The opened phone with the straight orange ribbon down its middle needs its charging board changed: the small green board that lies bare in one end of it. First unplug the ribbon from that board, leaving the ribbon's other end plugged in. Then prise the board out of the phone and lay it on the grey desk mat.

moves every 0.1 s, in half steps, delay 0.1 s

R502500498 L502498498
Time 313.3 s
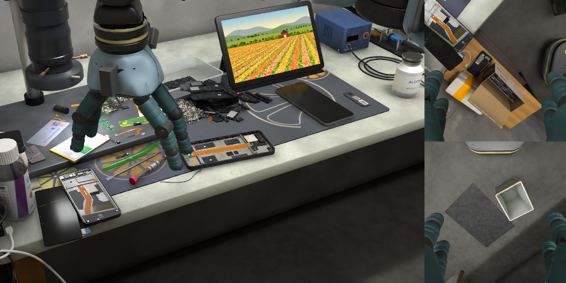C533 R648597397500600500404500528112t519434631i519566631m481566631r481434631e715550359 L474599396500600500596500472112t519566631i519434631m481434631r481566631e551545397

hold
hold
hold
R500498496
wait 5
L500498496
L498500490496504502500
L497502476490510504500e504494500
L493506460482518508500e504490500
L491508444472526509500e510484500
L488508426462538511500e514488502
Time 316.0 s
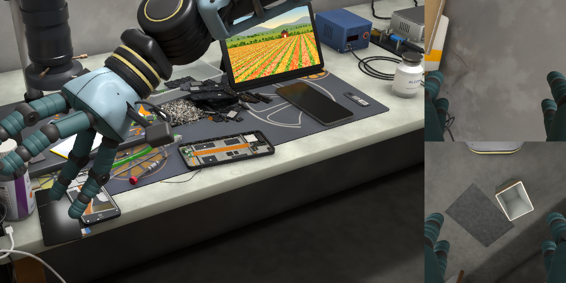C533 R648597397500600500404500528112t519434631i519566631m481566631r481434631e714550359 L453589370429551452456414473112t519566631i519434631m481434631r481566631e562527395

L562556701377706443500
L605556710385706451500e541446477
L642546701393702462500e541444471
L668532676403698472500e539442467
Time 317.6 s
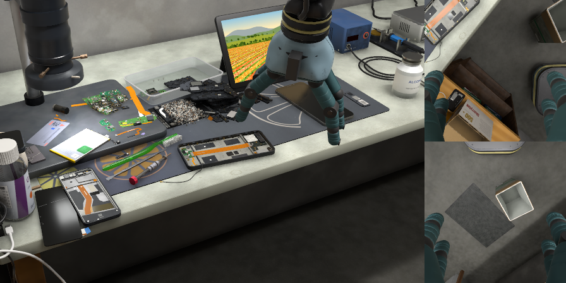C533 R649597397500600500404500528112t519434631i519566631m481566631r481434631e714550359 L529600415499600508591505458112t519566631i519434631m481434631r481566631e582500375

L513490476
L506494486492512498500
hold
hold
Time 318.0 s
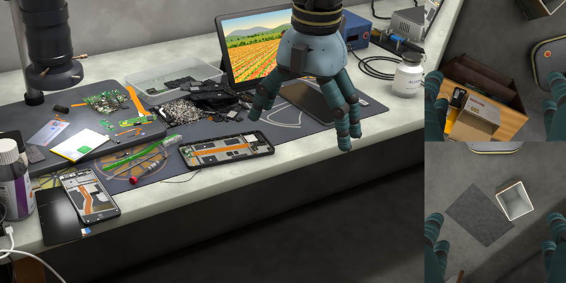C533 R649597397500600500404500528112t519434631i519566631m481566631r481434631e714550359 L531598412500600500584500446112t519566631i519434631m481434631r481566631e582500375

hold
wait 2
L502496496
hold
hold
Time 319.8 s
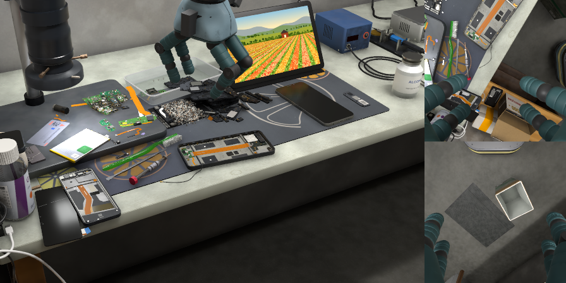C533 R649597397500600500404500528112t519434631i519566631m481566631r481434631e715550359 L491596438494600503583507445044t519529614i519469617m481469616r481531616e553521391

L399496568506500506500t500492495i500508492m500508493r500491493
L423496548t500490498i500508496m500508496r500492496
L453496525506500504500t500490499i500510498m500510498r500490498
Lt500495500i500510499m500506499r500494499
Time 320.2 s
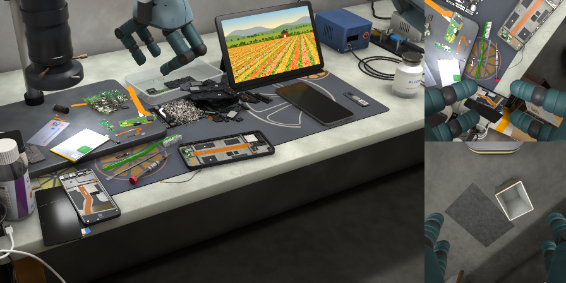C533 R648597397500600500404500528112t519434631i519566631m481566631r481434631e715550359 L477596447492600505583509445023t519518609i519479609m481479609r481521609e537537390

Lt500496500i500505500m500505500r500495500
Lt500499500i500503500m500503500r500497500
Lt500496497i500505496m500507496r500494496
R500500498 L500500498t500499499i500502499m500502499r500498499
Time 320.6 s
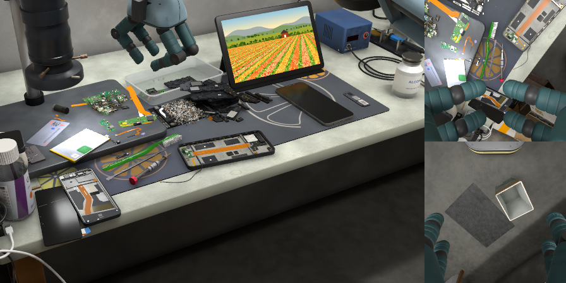C533 R649597397500600500404500528112t519434631i519566631m481566631r481434631e715550359 L477596448491599506583511445013t519514608i519485608m481485608r481515608e536537390

R500508498e498510502 L500508496t500495498i500507496m500507496r500493496e494516498
R500522498e498524502 L502522496t500501501i500500501m500500501r500500501e496530498
R502540498e498544502 L502538496t500502502i500499502m500499502r500501502e496546500
R502556498e498554500 L502554496e498558502
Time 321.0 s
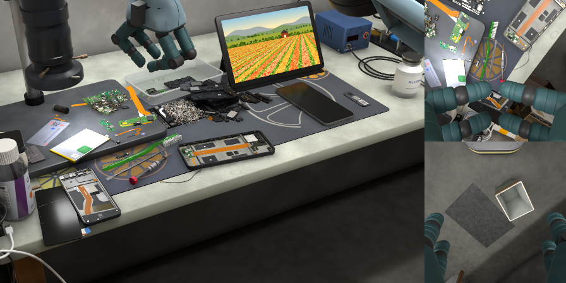C533 R649600397500600500404500528112t519434631i519566631m481566631r481434631e715553359 L476599448491599506583511445009t519513608i519488607m481488607r481513607e536540390

R502568498e500562500 L502566496t500501501e498564502
R500570496e500564500 L502568496e498566502
R500560496e498560500 L504558496e498562500
R500556496e498558502 L502554496e498562500
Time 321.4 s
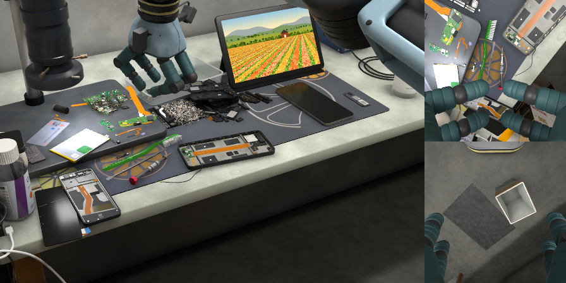C533 R648611397500600500404500528112t519434631i519566631m481566631r481434631e715563359 L476610448491599506583511445011t519514609i519487609m481486609r481514609e536549390

R502554498e498558500 L502554496e498562500
R502556498e498558500 L502554496e498562500
R502556498e498558500 L502556496e498562500
R502556498e498558500 L502556496e498564500
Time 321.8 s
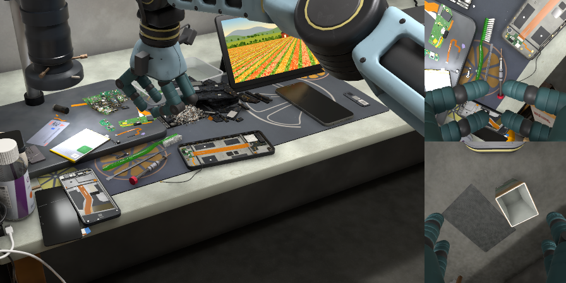C533 R649620397500600500404500528112t519434631i519566631m481566631r481434631e715572359 L476619448491599506583511445011t519514609i519486609m481486609r481514609e536559390

R502552498e498556502 L502550496e496562498
R500540498e498548502 L502538496e496554498
hold
hold
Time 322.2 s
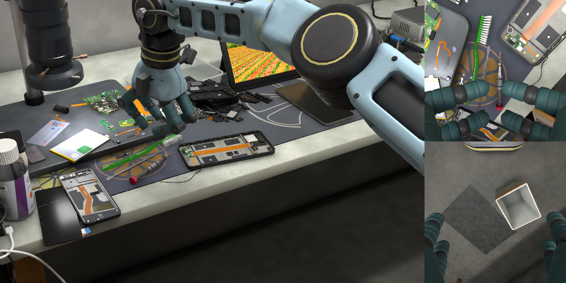C533 R649627397500600500404500528112t519434631i519566631m481566631r481434631e715580359 L476626448491599506583511445011t519514609i519486609m481486609r481514609e536567390

hold
hold
hold
L500522494498500498500
R502500498 L496544490
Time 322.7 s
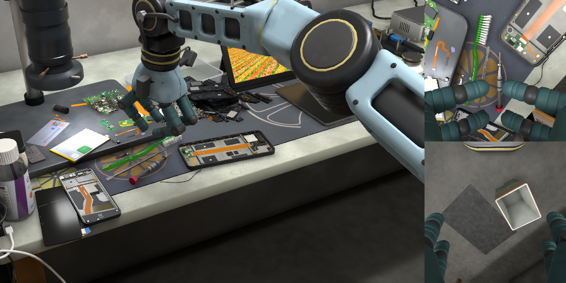C533 R648628397500600500404500528112t519434631i519566631m481566631r481434631e715580359 L476627448491599506583511445011t519514609i519486609m481486609r481514609e536568390

L492564488496498496500
L492568488496498496500
L494562490
L498554492
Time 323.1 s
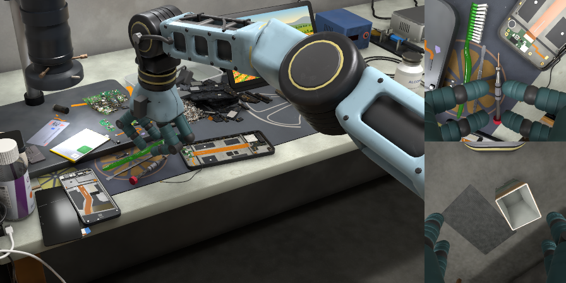C533 R648628397500600500404500528112t519434631i519566631m481566631r481434631e715580359 L475637446493600503584507446011t519514609i519486609m481486609r481514609e532575389

L500544494
L502532496
L502520496
hold
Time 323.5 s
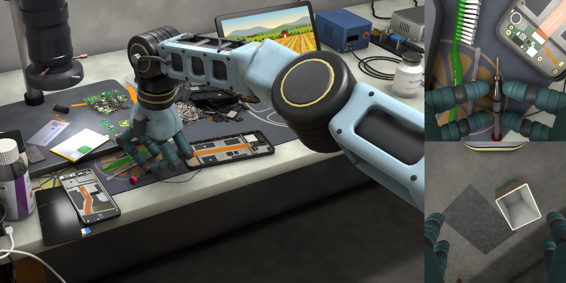C533 R649628397500600500404500528112t519434631i519566631m481566631r481434631e715580359 L475644446494600503584507446011t519514609i519486609m481486609r481514609e531579389

hold
hold
hold
hold
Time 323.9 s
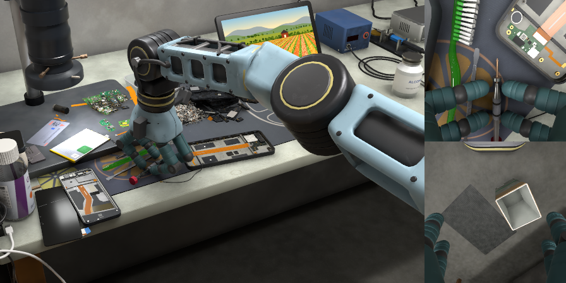C533 R649628397500600500404500528112t519434631i519566631m481566631r481434631e715580359 L475644446494600504584507446011t519513609i519486609m481486609r481514609e531580389

Lt500500501r500500501
hold
hold
Lr500500501
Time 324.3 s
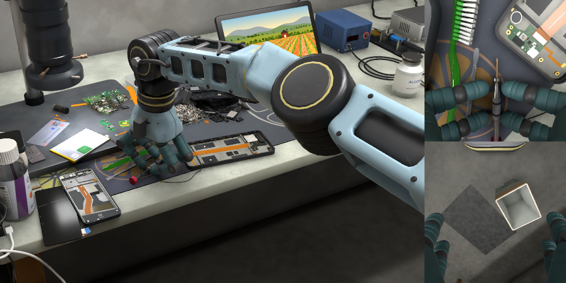C533 R649628397500600500404500528112t519434631i519566631m481566631r481434631e715580359 L475644446494600504584507446011t519513609i519486609m481486609r481513609e531580389

hold
hold
Lt500501501
hold
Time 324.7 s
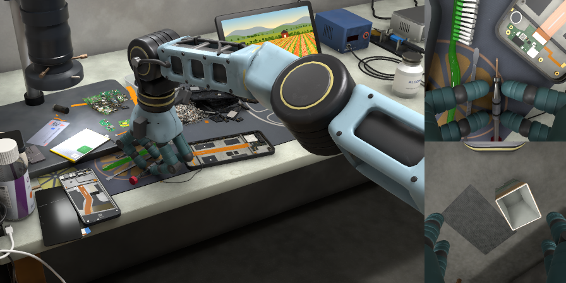C533 R649628397500600500404500528112t519434631i519566631m481566631r481434631e715580359 L475644446494600504584507446011t519513609i519486609m481486609r481513609e531580389

hold
L504502496
L504504494
hold
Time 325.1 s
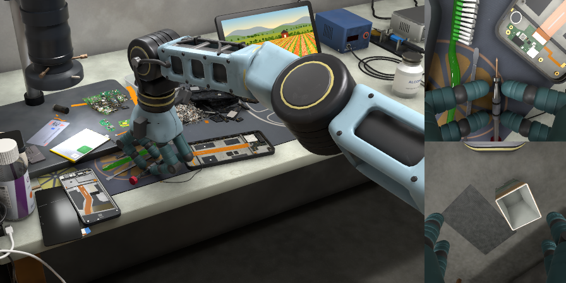C533 R649628397500600500404500528112t519434631i519566631m481566631r481434631e715580359 L475644446494600504584507446010t519513609i519486609m481486609r481513609e532579389

Lt500502501
hold
Lr500502501
Lt500503502r500502502
Lr500503502
Lt500496501i500505500m500505500r500496501
hold
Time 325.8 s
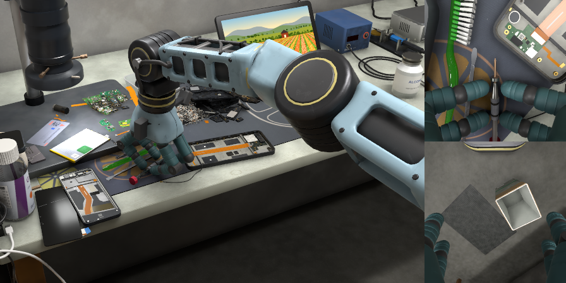C533 R649628397500600500404500528112t519434631i519566631m481566631r481434631e714580359 L475644446494600504584507446009t519512608i519487609m481487609r481512608e532579389

Lt500496501i500505500m500505500r500496501
Lt500496501i500505500m500499500r500501501
Lt500495500i500503500
Lt500495496i500508494m500510493r500491494
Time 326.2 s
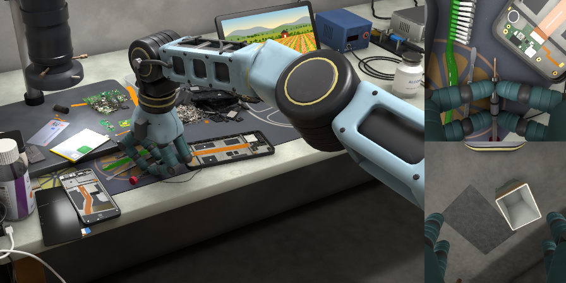C533 R649628397500600500404500528112t519434631i519566631m481566631r481434631e714580359 L475644445494600504584507446000t519507609i519492609m481488609r481510609e532579389

Lt500497496r500491494
Lt500500498i500504496m500506497r500495497
L502498498t500502501i500501500m500503499r500497499
L502490498t500501501m500502500r500497498
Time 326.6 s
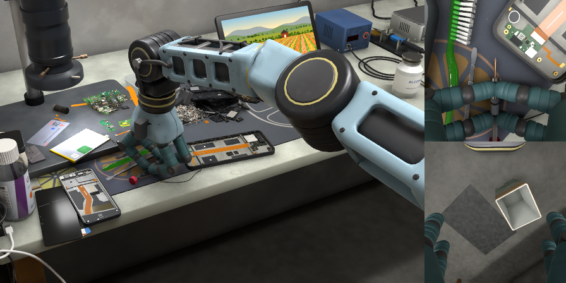C533 R649628397500600500404500528112t519434631i519566631m481566631r481434631e714580359 L475644446493600504584507446000t519506607i519494607m481491608r481509608e532579389

L502478496
L502462496i500501499m500503499
L504458496t500499500i500502499m500503499r500497499
L504466496t500498499m500503498r500497499
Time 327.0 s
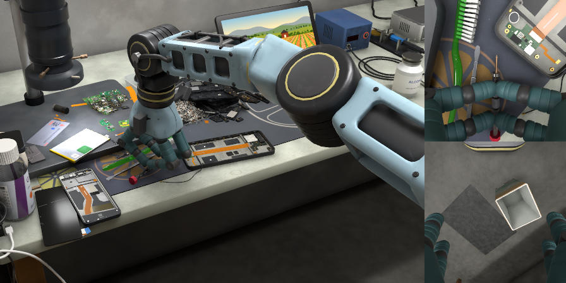C533 R649628397500600500404500528112t519434631i519566631m481566631r481434631e715580359 L475640446494600504584507446000t519507608i519494607m481493608r481507607e533576390

Li500503498m500503498r500497499
L502494496t500497499i500504498m500504498r500496498
Lt500497498i500505497m500505497
Lt500496498m500505497r500495497
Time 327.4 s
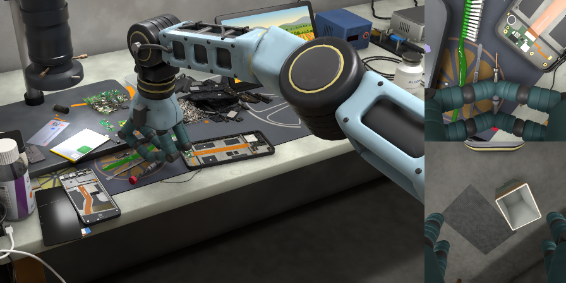C533 R649628397500600500404500528112t519434631i519566631m481566631r481434631e715580359 L475638446494600504584507446000t519506608i519494608m481494607r481506607e533575390

L502494496t500499500i500501500m500501500r500499500
L504478496500500498500m500500501r500500501
L504462496t500500499m500500499
L504462496498500498500t500500499i500501499m500501499r500499499
Lr500499499
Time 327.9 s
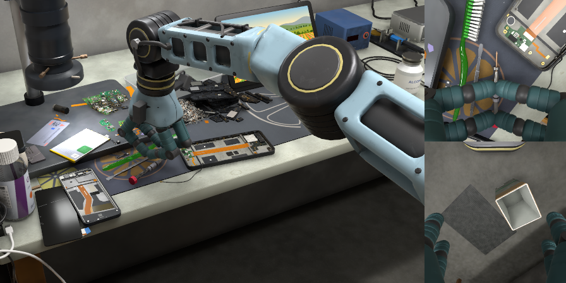C533 R649628397500600500404500528112t519434631i519566631m481566631r481434631e715580359 L475635446494600503584507446000t519507609i519494609m481493608r481506608e532574389

hold
hold
L502498496
hold
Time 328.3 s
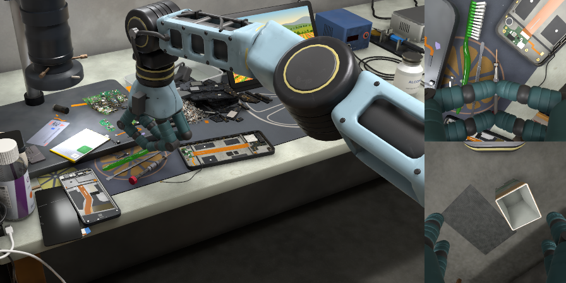C533 R649628397500600500404500528112t519434631i519566631m481566631r481434631e715580359 L475633446495600503584506446000t519507608i519494608m481493608r481506608e531574388

hold
Lm500502499
L504498496t500498499
Lr500498499
hold
Lt500499500
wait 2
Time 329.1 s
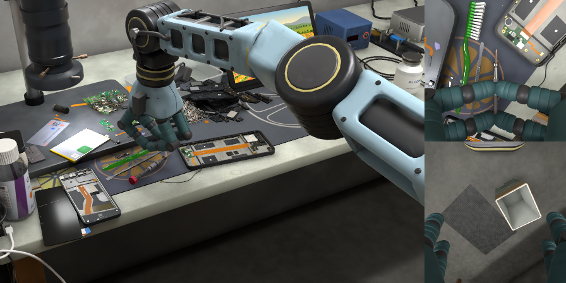C533 R649628397500600500404500528112t519434631i519566631m481566631r481434631e715580359 L476633446495600503584506446000t519507609i519493608m481493608r481506608e532574389

Lt500501502i500500502m500500502r500501502
Lt500512514i500488514m500488514r500512514
Lt500533523i500466524m500466524r500535524
Lt500549519i500449520m500449520r500552520
Lt500544508i500452510m500453510r500548510
Lt500526500r500531501
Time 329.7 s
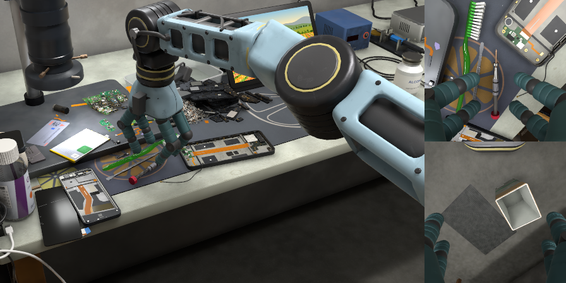C533 R649628397500600500404500528112t519434631i519566631m481566631r481434631e715580359 L476633446495600503584506446072t519546633i519458633m481457633r481543632e532574389

Li500484498m500484498r500515498
Lt500506500r500507499
Lt500504499
Lt500489500i500511500m500511500r500489500
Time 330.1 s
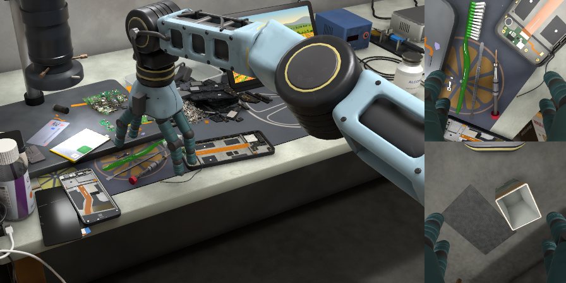C533 R649628397500600500404500528112t519434631i519566631m481566631r481434631e715580359 L476633446495600503584506446112t519565632i519435631m481434631r481565631e532574389

Lt500489500i500511500m500512500r500488500
Lt500489499i500511499m500511499r500489499
Lt500490499i500509499m500510499r500490499
Lt500489500i500510500m500511500r500489500
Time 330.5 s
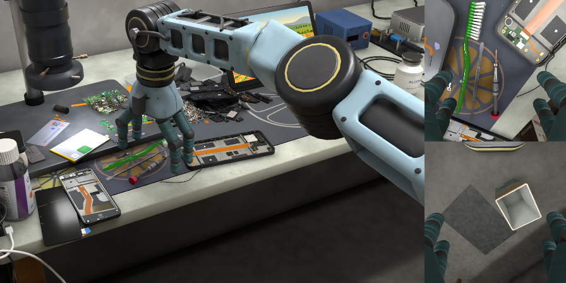C533 R649628397500600500404500528112t519434631i519566631m481566631r481434631e715580359 L476633446495600503584506446091t519553631i519446631m481446631r481554631e532574389

Lt500488500i500512500m500512500r500488500
Lt500495500i500510500m500510500r500490500
Lt500496500i500504500m500504500r500496500
Lt500499500i500500499r500500499
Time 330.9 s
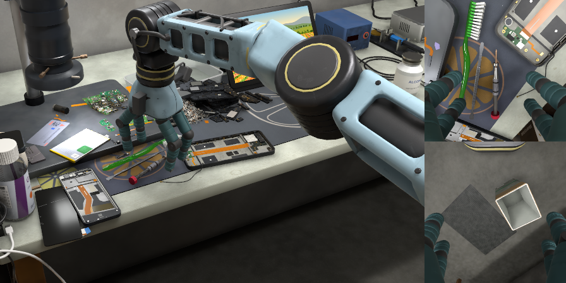C533 R649628397500600500404500528112t519434631i519566631m481566631r481434631e715580359 L476633446495600503584506446067t519541631i519458631m481458631r481542631e532574389

Lt500493500i500509500m500509500r500491500
Lt500499500i500503500m500502500r500498500
Lt500493499i500511499m500511499r500488499
Lt500495500i500504500m500504500r500496500
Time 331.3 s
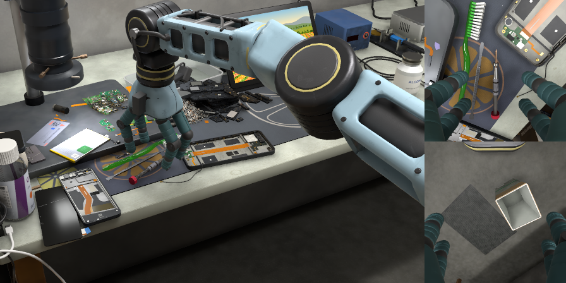C533 R649628397500600500404500528112t519434631i519566631m481566631r481434631e715580359 L476633446495600503584506446058t519537631i519463631m481463631r481536631e532574389

Lt500488500i500512500m500512500r500488500
Lt500488500i500512500m500512500r500488500
Lt500488500i500512500m500512500r500488500
Lt500488500i500512500m500512500r500488500
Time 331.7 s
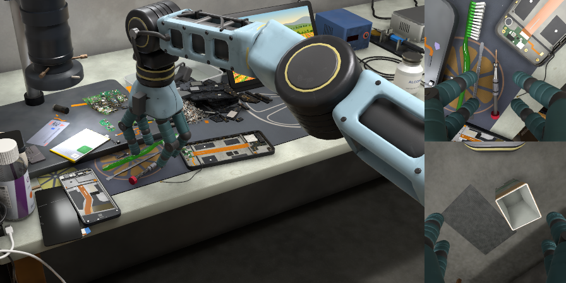C533 R649628397500600500404500528112t519434631i519566631m481566631r481434631e715580359 L476633446495600503584506446031t519523631i519476631m481476631r481524631e532574389

Lt500493498i500511497m500511497r500489497
Lt500481492i500529487m500530486r500471487
Lt500498499i500503499m500503499r500497499
Lt500489496i500516493m500516493r500485493
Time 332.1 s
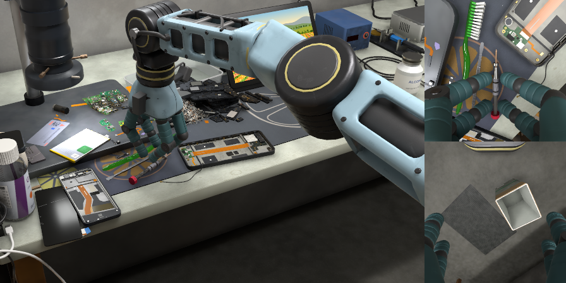C533 R649628397500600500404500528112t519434631i519566631m481566631r481434631e715580359 L476633446495600503584506446000t519509627i519495626m481494626r481506626e532574389

Lt500506504i500491506m500492505r500508505
Lt500497500i500505499m500506499r500494499
Lt500507503i500491504m500492504r500508504
L502502496t500504502i500493503
L502514494
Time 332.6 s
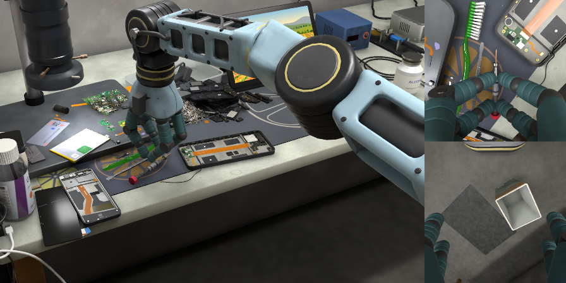C533 R649628397500600500404500528112t519434631i519566631m481566631r481434631e715580359 L476633446495600503584506446007t519513630i519490629m481489630r481511630e532574389

L502524494
L504528496
L504524496
L502520498
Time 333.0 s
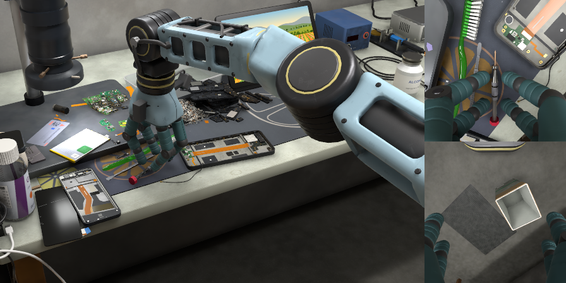C533 R649628397500600500404500528112t519434631i519566631m481566631r481434631e715580359 L476637445495600502584506446012t519514631i519486631m481486631r481514631e532576389

L502514496
hold
hold
hold
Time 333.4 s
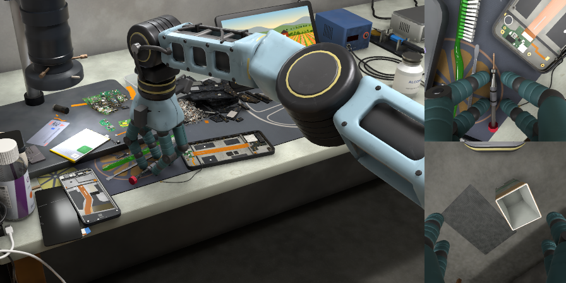C533 R649628397500600500404500528112t519434631i519566631m481566631r481434631e715580359 L476639445495600503584506446011t519513630i519486631m481486631r481513631e532577389

hold
Lt500502501
hold
Lr500502501
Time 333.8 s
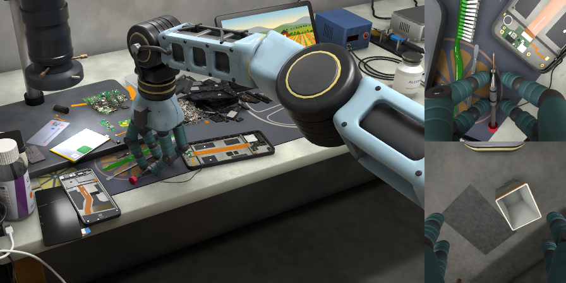C533 R649628397500600500404500528112t519434631i519566631m481566631r481434631e714580359 L476639445495600503584506446011t519513630i519486631m481486631r481513630e532577389

Lt500503501
hold
L500502498502500502500r500503502
L500498496t500504502
L502496496502502502500
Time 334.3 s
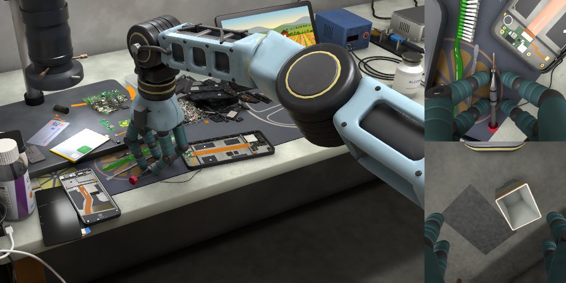C533 R649628397500600500404500528112t519434631i519566631m481566631r481434631e714580359 L476638445495600503584506446012t519514631i519486631m481486631r481514631e533576390

hold
L502502496r500503501
L502506496
L502508496
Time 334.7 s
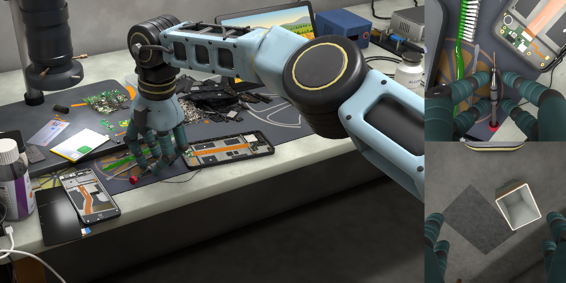C533 R649628397500600500404500528112t519434631i519566631m481566631r481434631e715580359 L476638445494600504583507445013t519515632i519486631m481486631r481514632e534575390

hold
hold
hold
L498504498t500503501r500504501
L498502500
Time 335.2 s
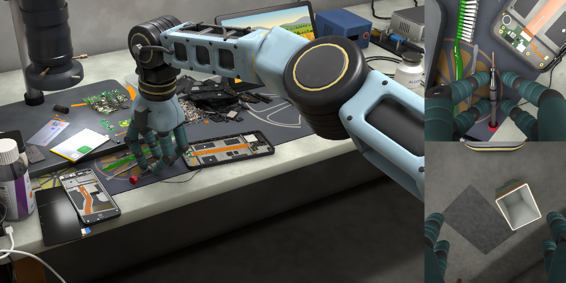C533 R649628397500600500404500528112t519434631i519566631m481566631r481434631e714580359 L476638445494600504583507445012t519514631i519486631m481486631r481513631e534575390

L498502500500500502500
hold
hold
L500502498t500501500
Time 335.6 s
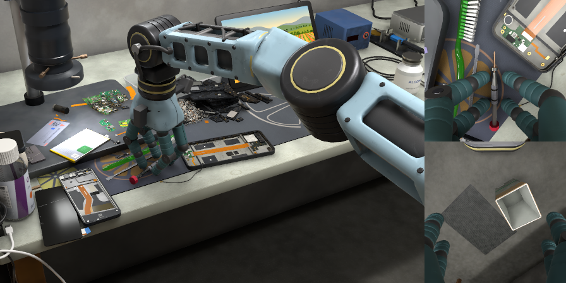C533 R649628397500600500404500528112t519434631i519566631m481566631r481434631e714580359 L476638445494600504583507445014t519516631i519486631m481486631r481515631e533575390

hold
Lr500502500
hold
L500504498t499500500
L500506498t500495500i500505500m500505500r500496500
hold
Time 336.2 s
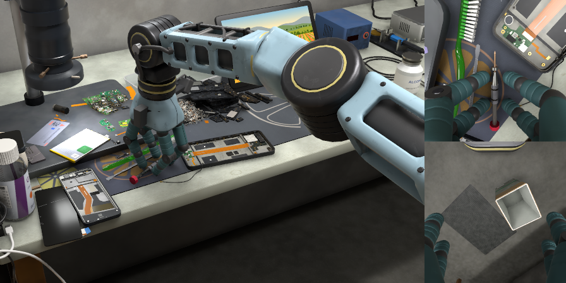C533 R649628397500600500404500528112t519434631i519566631m481566631r481434631e714580359 L476638445494600504583507445014t518516631i519486631m481486631r481516631e533576390

Lt500495500i500505500m500505500r500495500
Lt500495500i500505500r500495500
Lt500495500i500505500m500499500r500495500
Lt500495500i500505500r500499500
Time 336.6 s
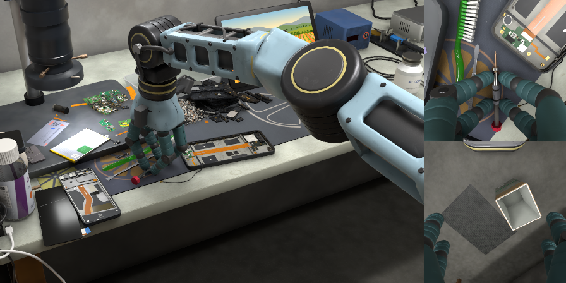C533 R649628397500600500404500528112t519434631i519566631m481566631r481434631e714580359 L476638445494600504583507445002t518510631i519492631m481491631r481512631e533576390

Li500501500m500501500
Lt500495497i500510495m500510496r500491496
hold
Lt500495498i500511495m500509497r500491497
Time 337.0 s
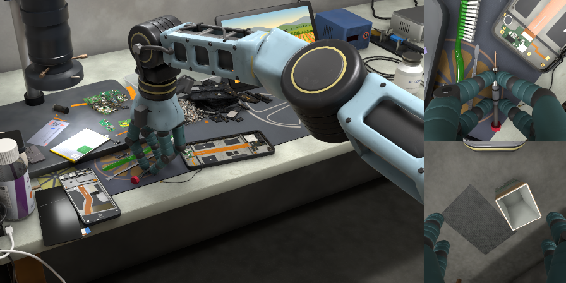C533 R649628397500600500404500528112t519434631i519566631m481566631r481434631e714580359 L476639445494600504583507445000t518507631i519494631m481492631r481510631e533576390

Li500509496
hold
hold
hold
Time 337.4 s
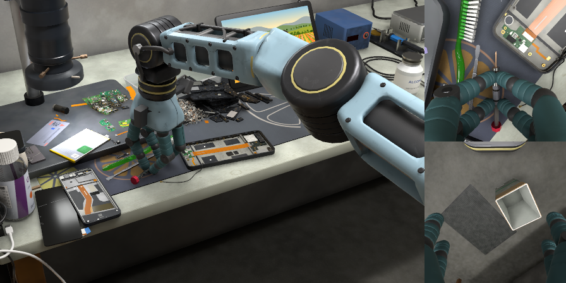C533 R649628397500600500404500528112t519434631i519566631m481566631r481434631e714580359 L476638445494600504583507445000t518507631i519494631m481492631r481510631e533576390

L500500496
L500496496
L500492498
L500488498i500506498
L500486498i500506498
